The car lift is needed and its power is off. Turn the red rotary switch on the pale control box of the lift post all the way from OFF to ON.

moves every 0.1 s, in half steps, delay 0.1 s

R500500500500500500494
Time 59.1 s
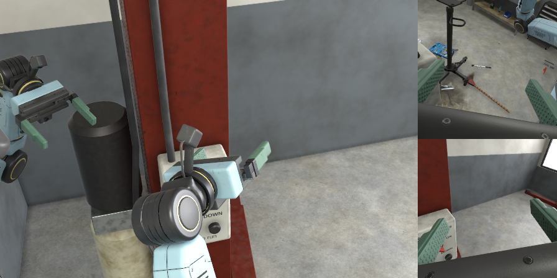C535 R505615405543518588587466464110e492667316 L421635452569535437433497426110e355684495

R498512506502496498500
R495532516502488496486
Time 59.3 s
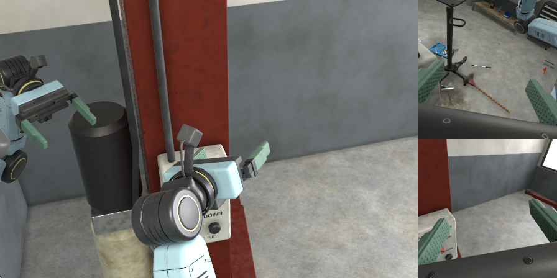C535 R505615405543517589587466464104e492667316 L421635452569535437433497426110e355684495

R492556527503480492500
R486576535503474490488
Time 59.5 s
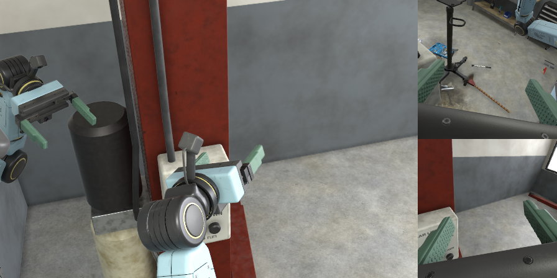C535 R504619407539516591588465469093e491670315 L421635452569535437433497426110e355684495

R483592539503468488500
R481598541503466486488
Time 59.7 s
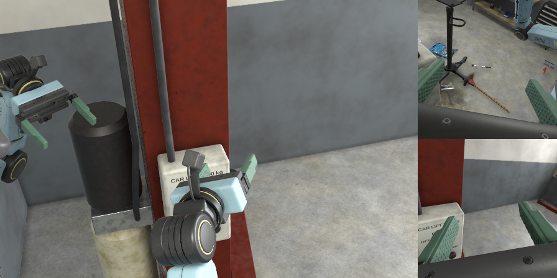C535 R503628411529513595589461478081e489677313 L421635452569535437433497426110e355684495

R479602542503468484500
R479602542503468484487
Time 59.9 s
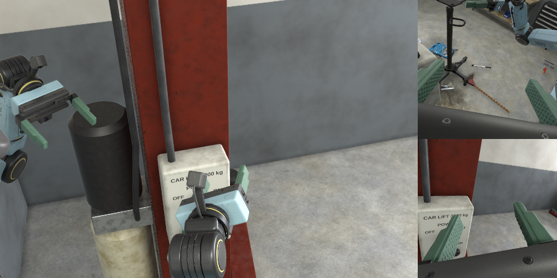C535 R501639416518511598589456488069e485685310 L421635452569535437433497426110e355684495

R477600542503468482500
R477600542503470482487
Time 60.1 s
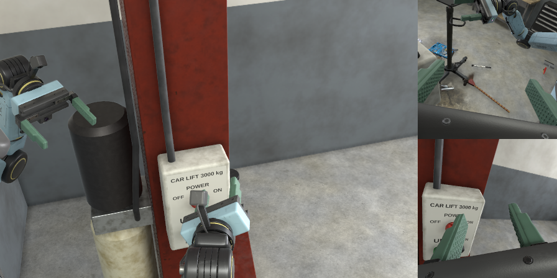C535 R498650421507509599587451498056e482690309 L421635452569535437433497426110e355684495

R475600542503472482500e473542518
R473598544503474480496e470546530
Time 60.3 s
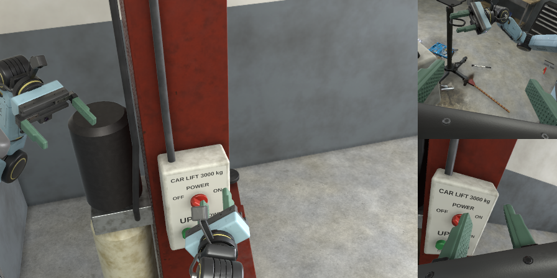C535 R496661425497508600583445507043e479694309 L421635452569535437433497426110e355684495

R473592546507478480500
R475584546509480483500
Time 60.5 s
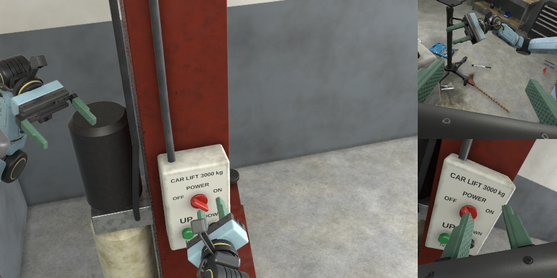C535 R493671430488507599578439513040e476699312 L421635452569535437433497426110e355684495

R479570542509484485500
R480558537507488487500
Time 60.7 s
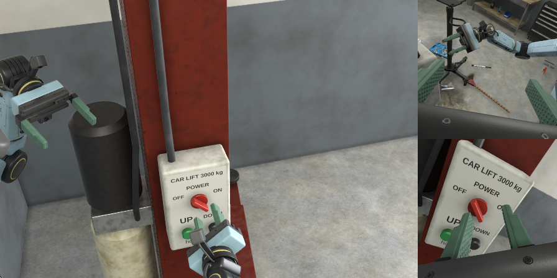C535 R491680435482504598574435516040e472704316 L421635452569535437433497426110e355684495

R484542529507492491500
R489526521506496494500
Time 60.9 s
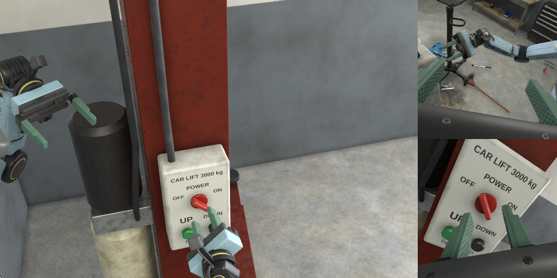C535 R489686439478502597570431517040e469707321 L421635452569535437433497426110e355684495

R495514510504498496500
R498506504
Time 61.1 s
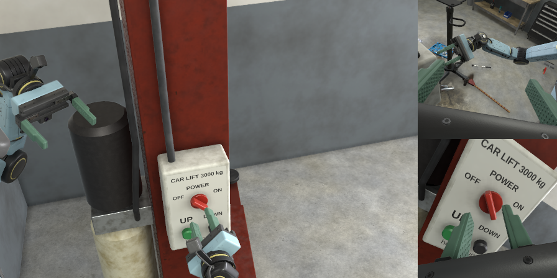C535 R488688441477500597569429517040e467709324 L421635452569535437433497426110e355684495

hold
hold
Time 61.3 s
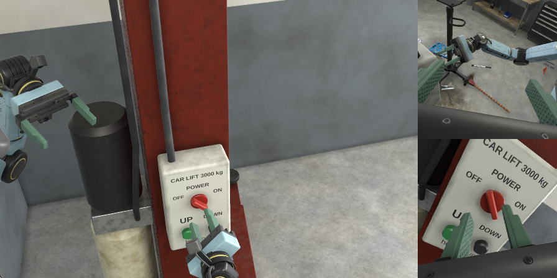C535 R488688441476500597569429516040e467709324 L421635452569535437433497426110e355684495

R500500502
R501500520
R501500542
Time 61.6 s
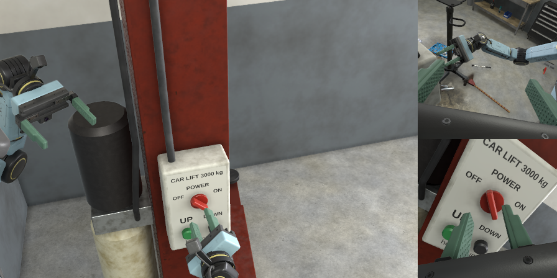C535 R488688441477500597569429516040e467709324 L421635452569535437433497426110e355684495

R499500552
R495500548500500500461
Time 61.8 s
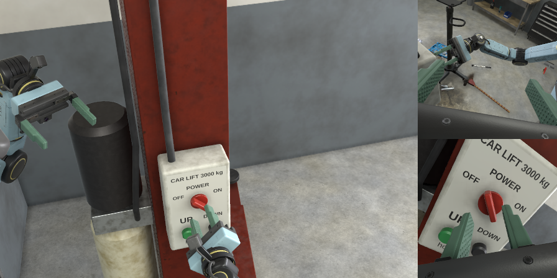C535 R488688445476500597569429517040e467709328 L421635451569535437433497426110e355684495

R496500532
R497500516
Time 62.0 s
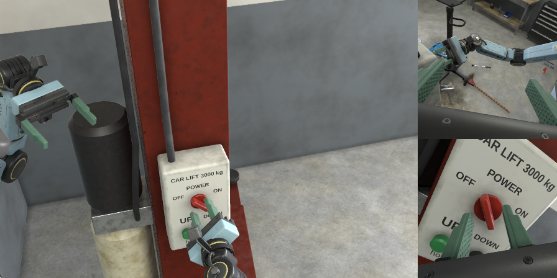C535 R488688451476500597569429517037e467708333 L421636452569535437433497426110e355684495

R500500504
hold
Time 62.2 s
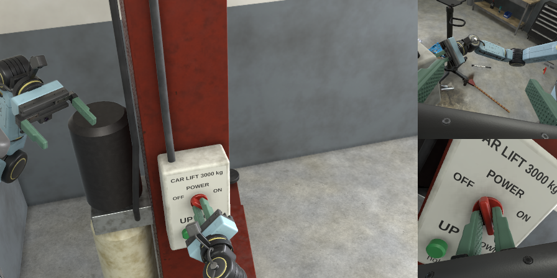C535 R487688453476500597569429516010e467708335 L421635452569535437433497426110e355684495

hold
hold
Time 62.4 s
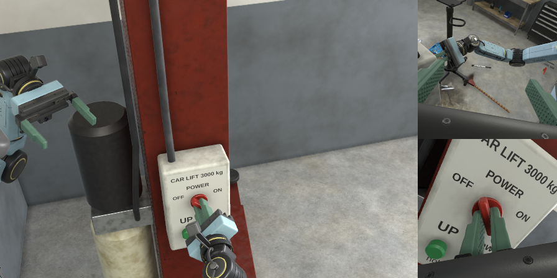C535 R487688453477499597569429516010e467708335 L421635452569535437433497426110e355684495

hold
R500502500493500518500
R500502500487500543500
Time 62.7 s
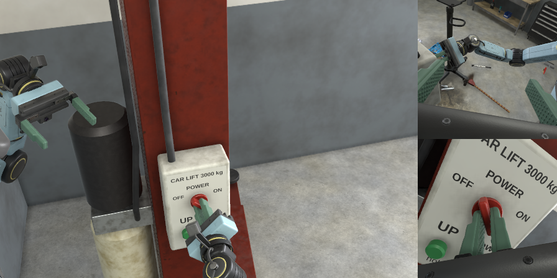C535 R487688453477499597569429516010e467708335 L421635452569535437433497426110e355684495

R500502500482500565500
R500502500478500584500
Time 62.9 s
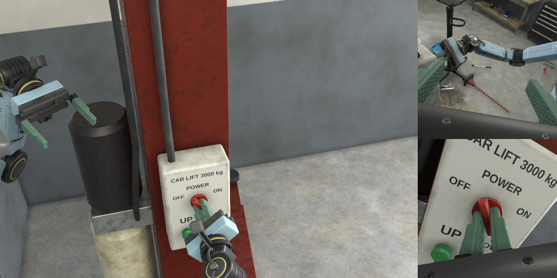C535 R487688453477499597579441518010e467708335 L421635452569535437433497426110e355684495

R500502500474500594500
R500502500472500598500
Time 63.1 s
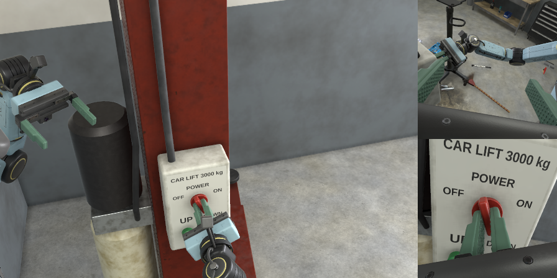C535 R487688453477499597593469522010e468707334 L421635451569535437433497426110e355684495

R500502500474500596500
R500502500474500592500
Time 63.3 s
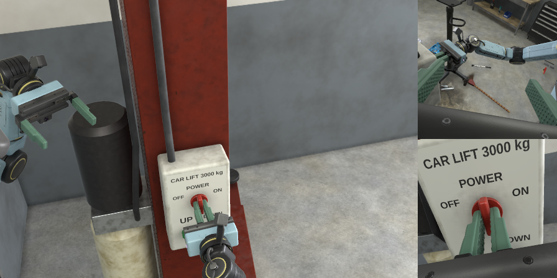C535 R487688453477499597597506523010e469706333 L421635451569535437433497426110e355684495

R500502500477498580500
R502502500482498563500
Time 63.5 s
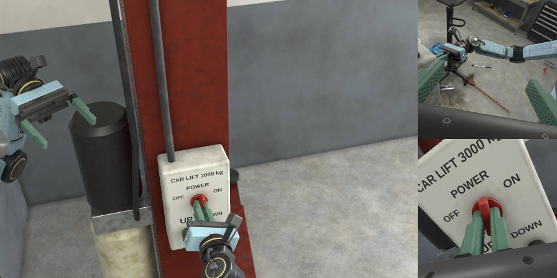C535 R487688453477499597589540521010e471705332 L421635451569535437433497426110e355684495

R502502502487498545500
R502502502490498529500
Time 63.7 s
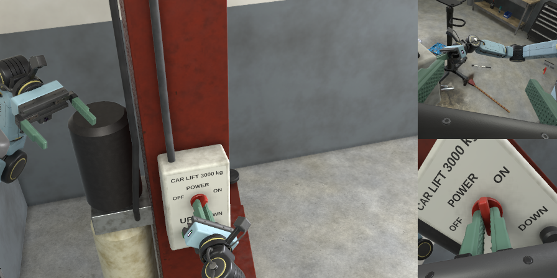C535 R487688453477499597579558519010e472704332 L421635451569535437433497426110e355684495

R502502502493498515500
hold
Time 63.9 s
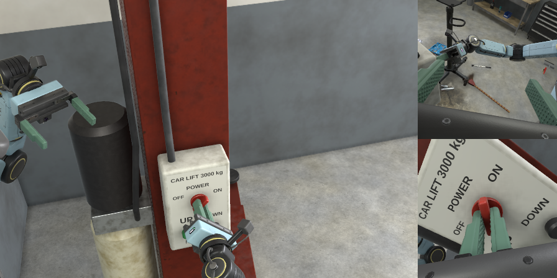C535 R487688453477499597568571517010e472704331 L421635451569535437433497426110e355684495

hold
R502502500496498504529
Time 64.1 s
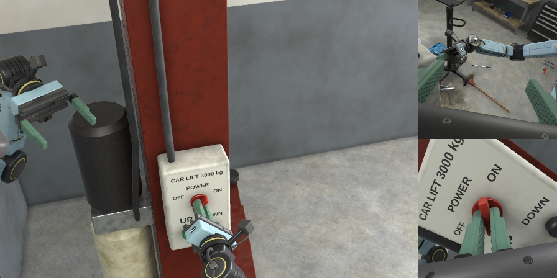C535 R487688453477499597568571517010e472703331 L421635451569535437433497426110e355684495

R504502496496498504540
R505502488498498504540
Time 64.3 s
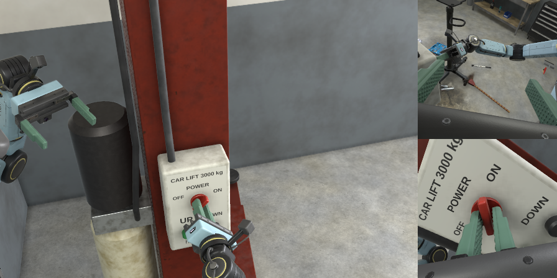C535 R487688452477500597567572516023e472703331 L421635452569535437433497426110e355684495

R504498476500500502540
R509500457500500500538
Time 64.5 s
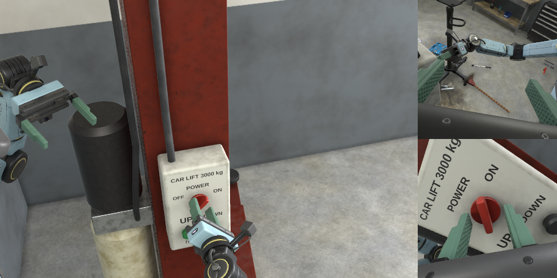C535 R488689451476500597566573516051e473703330 L421635452569535437433497426110e355684495

R516500441500500500540
R517500431500500500531e494506442
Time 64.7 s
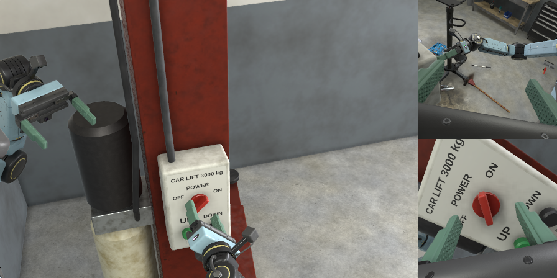C535 R489688446477500597567573516080e473704326 L421635452569535437433497426110e355684495

R517500429500500500523e492504442
R514500443e495502454
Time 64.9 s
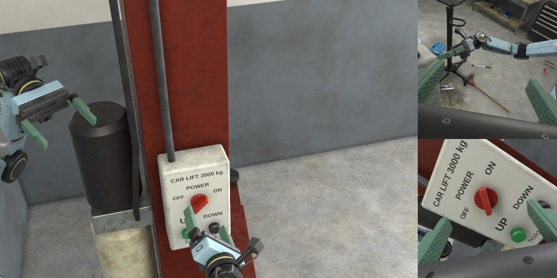C535 R491688438477500597567573516109e472704320 L421635452569535437433497426110e355684495

R510500463e496500470
R505500482e497500486
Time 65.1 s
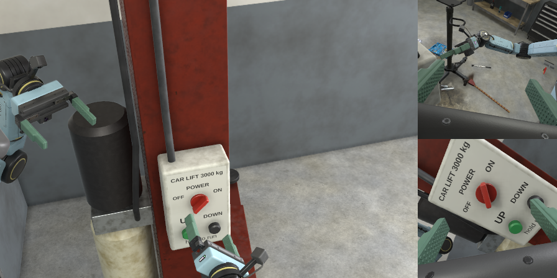C535 R492688432477500597567573516110e472704315 L421635451569535437433497426110e355685495

hold
hold
